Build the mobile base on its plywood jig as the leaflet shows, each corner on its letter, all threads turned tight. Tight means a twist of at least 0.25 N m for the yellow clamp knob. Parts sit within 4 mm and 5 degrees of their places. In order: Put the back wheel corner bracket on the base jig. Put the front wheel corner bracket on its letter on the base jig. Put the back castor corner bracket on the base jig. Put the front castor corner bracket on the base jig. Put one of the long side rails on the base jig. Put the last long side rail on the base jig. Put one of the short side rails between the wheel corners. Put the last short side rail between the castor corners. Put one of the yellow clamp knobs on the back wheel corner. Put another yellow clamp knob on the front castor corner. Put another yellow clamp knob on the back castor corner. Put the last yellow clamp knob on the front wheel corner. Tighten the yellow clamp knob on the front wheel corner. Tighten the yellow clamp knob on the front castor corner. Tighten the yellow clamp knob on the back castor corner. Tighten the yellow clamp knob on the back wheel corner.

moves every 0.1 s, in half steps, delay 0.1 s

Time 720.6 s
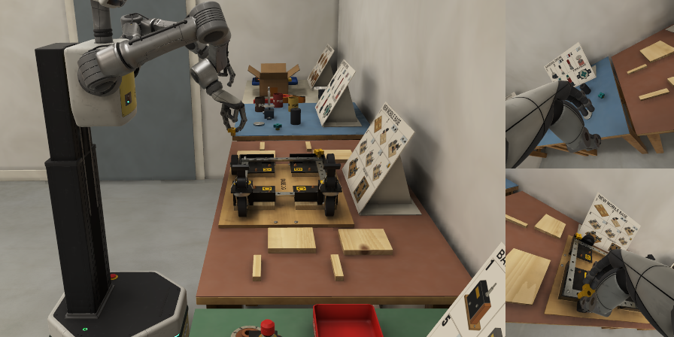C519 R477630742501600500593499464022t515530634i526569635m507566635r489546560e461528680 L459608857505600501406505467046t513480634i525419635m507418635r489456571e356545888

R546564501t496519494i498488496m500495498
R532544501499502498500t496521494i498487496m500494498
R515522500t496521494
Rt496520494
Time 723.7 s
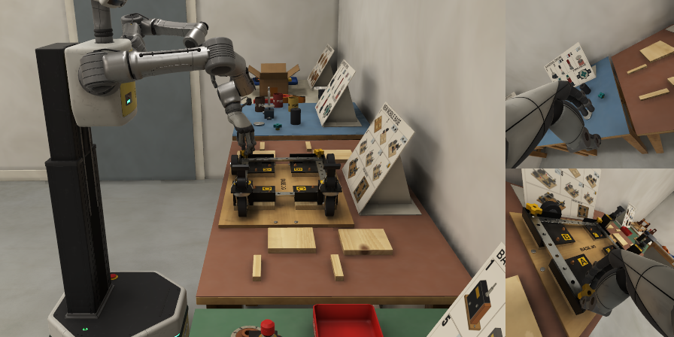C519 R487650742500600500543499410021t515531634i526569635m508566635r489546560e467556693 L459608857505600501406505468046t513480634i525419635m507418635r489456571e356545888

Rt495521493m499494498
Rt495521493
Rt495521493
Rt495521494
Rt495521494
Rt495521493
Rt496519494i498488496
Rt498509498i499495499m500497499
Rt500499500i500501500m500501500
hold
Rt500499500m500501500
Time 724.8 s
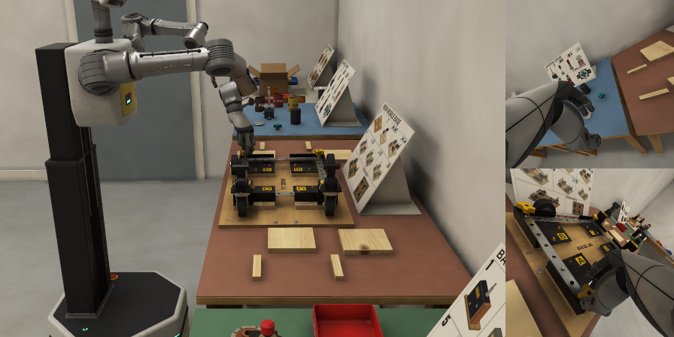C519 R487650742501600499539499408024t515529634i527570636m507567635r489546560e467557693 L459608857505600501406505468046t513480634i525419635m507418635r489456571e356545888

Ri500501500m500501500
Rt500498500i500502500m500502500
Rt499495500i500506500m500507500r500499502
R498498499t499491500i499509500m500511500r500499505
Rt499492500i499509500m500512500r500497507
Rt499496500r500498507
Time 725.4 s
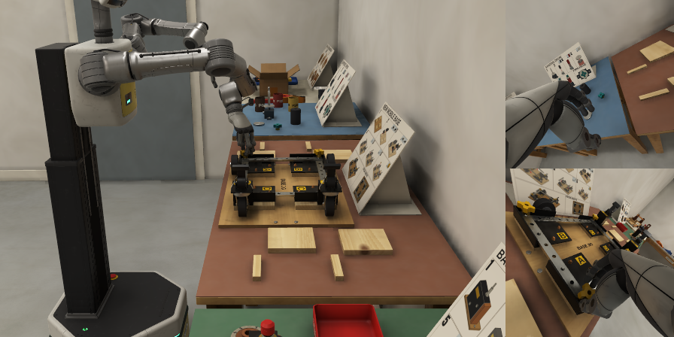C519 R487651742501600499539499408035t514524634i526576636m507574635r489545562e467557693 L459608857505600501406505468046t513480634i525419635m507418635r489456571e356545888

Rr500499506
Rr500500504
hold
Rr500500501
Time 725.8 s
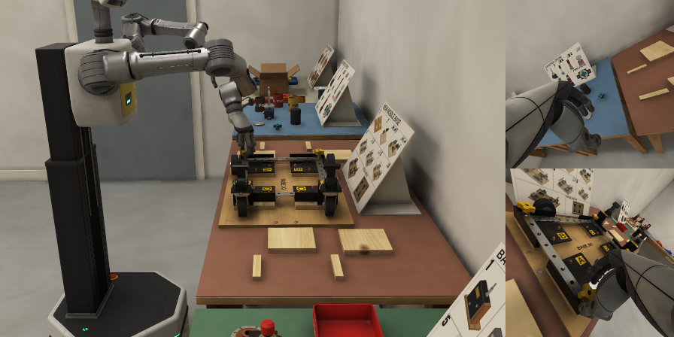C519 R487651742501600499539499408046t513520634i526582636m507582635r489543570e467557693 L459608857505600501406505468046t513480634i525419635m507418635r489456571e356545888

R498490499
R498476499
R498466499
R499464496
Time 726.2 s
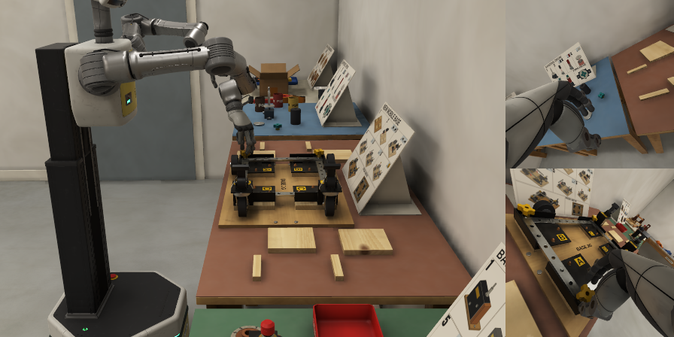C519 R487648742501600499539499408046t513520634i526582636m507582635r489543571e467556693 L459608857505600501406505468046t513480634i525419635m507418635r489456571e356545888

R499474496
R499486496
R498496499
hold
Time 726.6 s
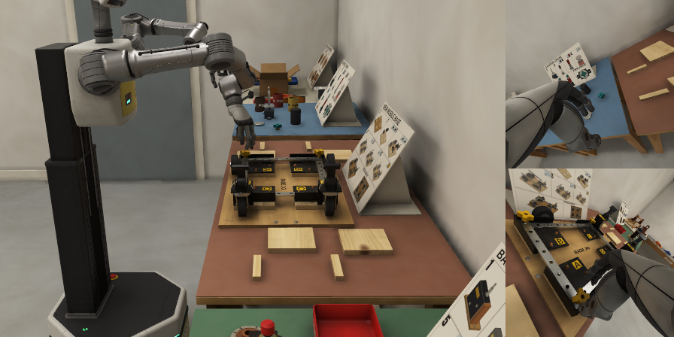C519 R487643742501600499539499408046t514520634i526582636m507582635r489543571e467552692 L459608857505600501406505468046t513480634i525419635m507418635r489456571e356545888

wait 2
Lt500499500i501498500
Lt502486501i502484500m500492502r500501503
Lt508456495i502462494m500474504r500498525
Lt513433480i502444482m499439492r496463556
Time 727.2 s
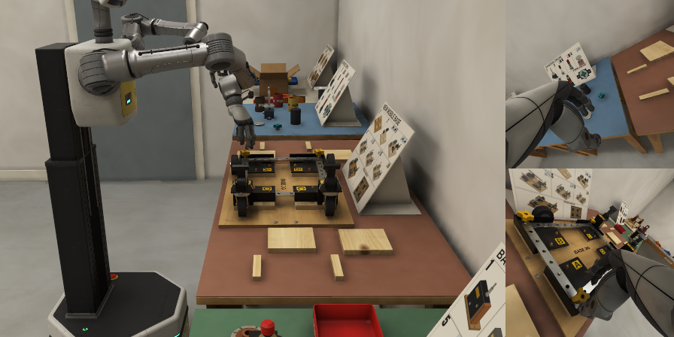C519 R487644742501600499539499408046t514520634i526582636m507582635r489543571e467552692 L459608857505600501406505468046t515474635i527409636m507414636r489457573e356545888

Lt515430466i501449475m498434481r492406544
Lm498453478r492395511
Lt505478482i500487489m499480486r497428483
Lt501496497i501494494m500490490
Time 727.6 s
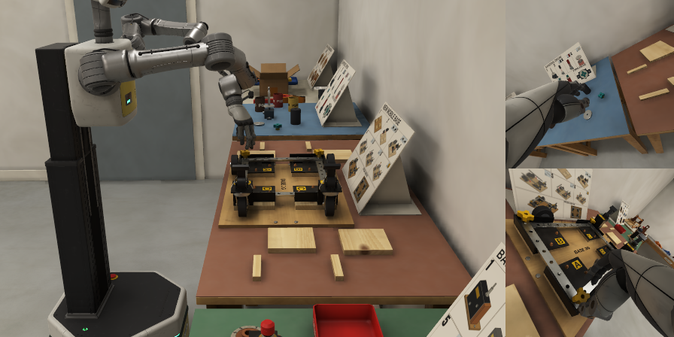C519 R487644742501600499539499408046t514520634i526582636m507582635r489543571e466552692 L459608857505600501406505468036t529403608i528354613m505347622r482375627e356545888

Lt499502502i501502502m500509507
Lt499507502i503510509m500566520r502535518
Lt498511500i502525519m501611491r506592506
Lt498513499i502522515m501599445r507606461
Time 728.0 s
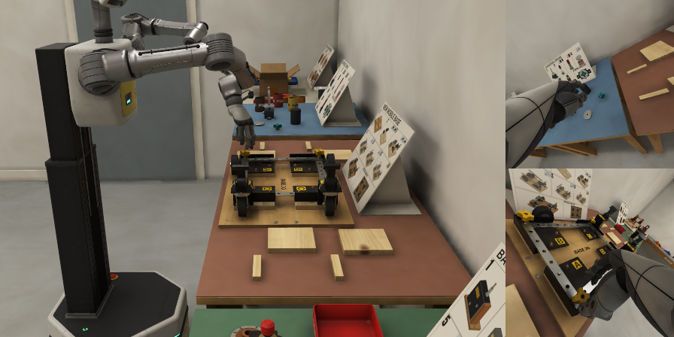C519 R487644742501600499539499408046t513520634i526582636m507582635r489543571e466552692 L459608857505600501406505468027t530399604i529353613m505359629r482356616e356545888

Lt498512498i500521512r505570434
Lt499507498i500509505
Lt500503498i500506503
Lt500502500r500499495
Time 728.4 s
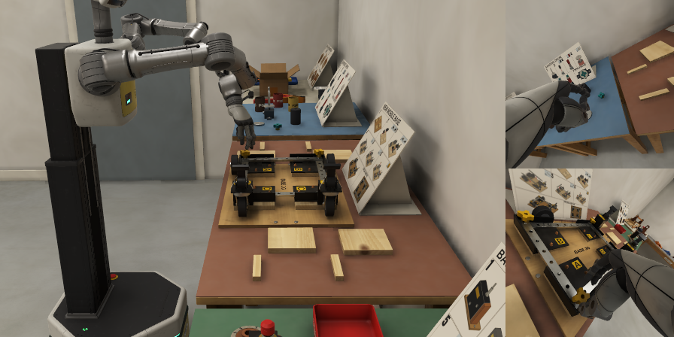C519 R487644742501600499539499408046t513520634i526582636m507582635r489543571e466552692 L459608857505600501406505468000t528412602i531379630m506458577r489460568e356545888

Rt500501500i500502500 Lm500500497
Rt501508501i501516500m500508502r500499503
Rt507538496i502538493m499526504r499502524 Lt500501501
Rt512563484i503558480m499560492r496537555 Lm501500497
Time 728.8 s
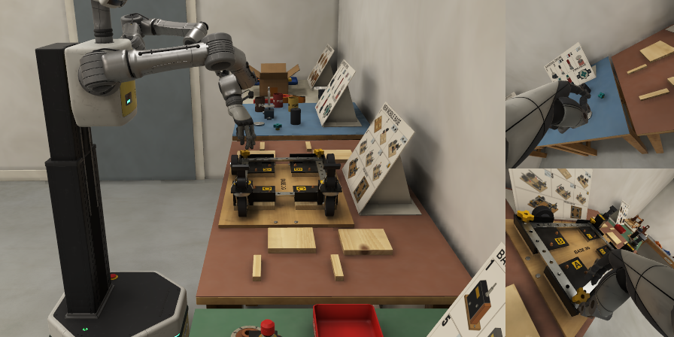C519 R487644742501600499539499408047t514522635i526586636m507584636r489543572e466552692 L459608857505600501406505468000t527414601i531381631m505458575r489459563e356545888

Rt514571470i502551475m498565481r493594544
Rt511550470i501531480m498547478r493610507
Rt505523482i500512489
Rt502508492i500506494m499510491r499521488 Lm500500497
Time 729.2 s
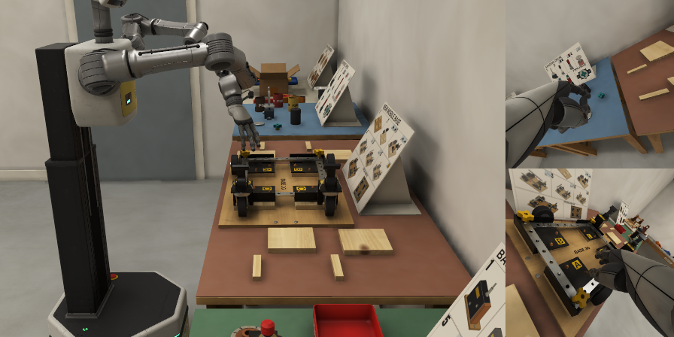C519 R487644742501600499539499408040t528594612i529647613m505653622r482626627e467552692 L459608857505600501406505468000t527414601i531381631m506457574r489459563e356545888

Rt500501499i501498502m500491507r500497502
Rt500498499i502490510m500434520r502457521
Rt498490499i502474519m501389490r506407503
Rt498487499i501471519m501402445r508398457 Lm500500497
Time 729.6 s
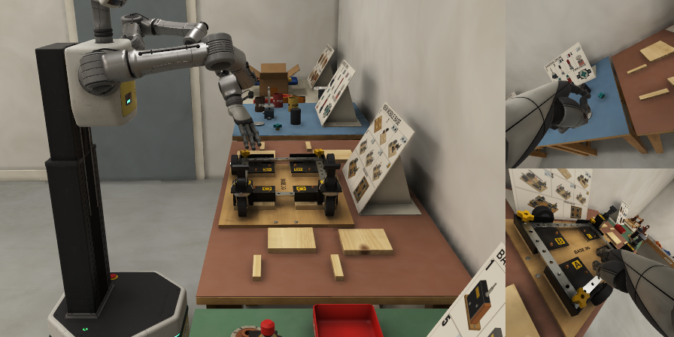C519 R487644742501600499539499408015t530601604i530645615m505619636r482627626e466552692 L459608857505600501406505468000t527414601i531381631m505457573r489459563e356545888

Rt498487499r506433438
Rt499495497i500491504r502481449
Rt500497498i500497501m500500491r500500481 Lm501500497
Rt500498498m500500497r500502493
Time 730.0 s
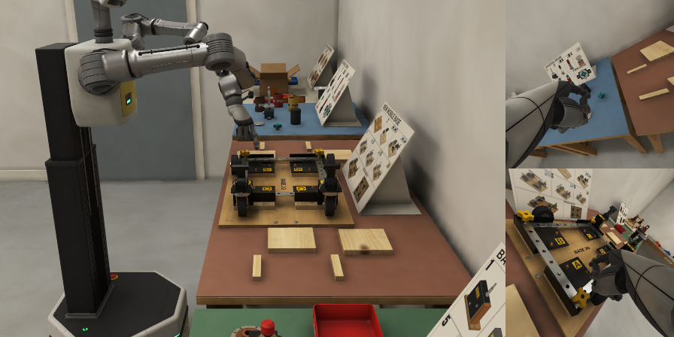C519 R487644742501600499539499408000t528588601i531620631m506543577r490539571e466552692 L459608857505600501406505468000t527415602i531381631m505457571r489459563e356545888

R499496496t499497502m500500497r500501497 L498498494
R497486490 L499500482m500500498
R496478478t500498502 L502504464500502500500
R495478462m500500497 L507510435
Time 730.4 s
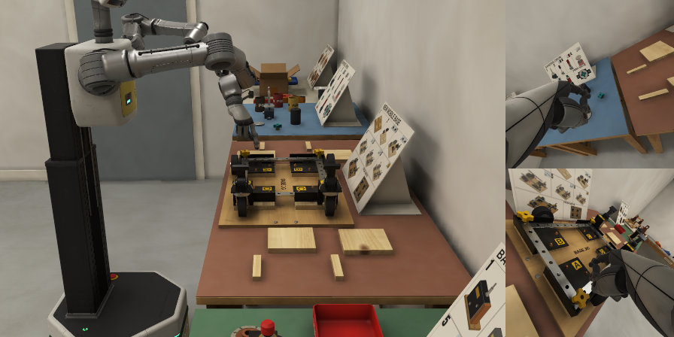C519 R487643741501600499539499408000t527586601i531619631m505543575r489541563e466551691 L459608856505600500406505467000t527415602i531381631m506457571r489459563e357545888

R495484449500502500500 L510516409501504502500
R495490443 L513518392501506502500
R495492441501502502500m501500497 L513520385501506502500
R495494441501502502500 L513522383500506500500
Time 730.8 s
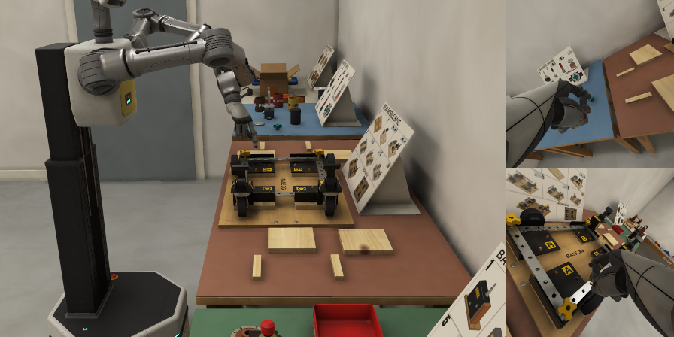C519 R486639731501600500539499408000t527585601i531619631m505543573r489541563e466547680 L462612836504600501404504471000t527415602i531381631m506457570r489459563e380536888

R493494442500502500500 L513522383500504500500e661450457
R493496442500502500500m500500497 L513522383501504502500e669454438
R493496442500502500500 L513520383501506502500e666462420
R493498442 L512522381499506502500e657478410
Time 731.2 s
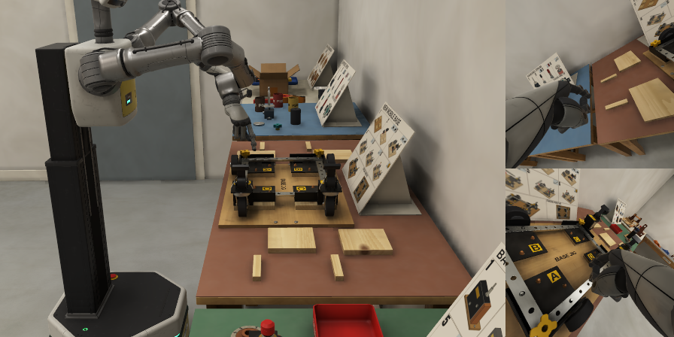C519 R485638719501600500538500407000t527585601i531619631m506543572r489541563e465544669 L465617813503600501404503474000t527415602i531381631m506457570r489459563e414527875

R492498440500502500500 L513520383498506501500e645490399
R493498429500504500500 L513520383e634502392
R493498423e484486440 L510522382500506500500e622510386
R493498429 L512522381501506502500e608516379
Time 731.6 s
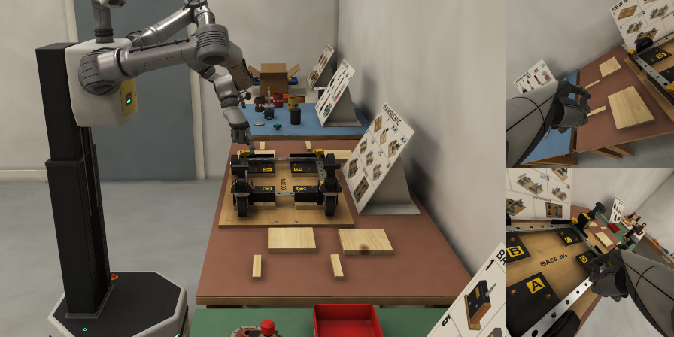C519 R484638706501600500536500407000t527585601i531619631m506543571r489541563e463542657 L467622789502600500403502477000t527415602i531381631m506457570r489459563e442526853

R492498440498502501500 L511522384499506502500e590520385
R491500444 L512522390498506501500e575524389
R494500445500502500500 L510520397
R494500445500502500500 L510518403500504500500
